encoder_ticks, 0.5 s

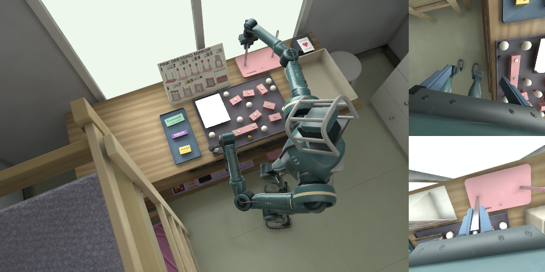R joints 31 85 -24 42 -101 85 -156, 284 -791 214, 4 -11 -99, -94 -33 0, 14. L joints 65 -2 -62 88 61 -115 77, 411 -66 223, 0 0 -100, 0 -100 0, 110. Torso joints 422. Base. Camera 430 533 1800, 6 -41 -91, -100 -2 -6
2395,3017,1774,2523,903,3016,278,14,2786,2023,1339,3050,2743,741,2928,110,422,0,0,2048

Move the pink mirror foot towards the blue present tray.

2321,2994,1913,2522,838,3041,272,0,2786,2023,1340,3050,2743,741,2929,110,422,0,0,2048
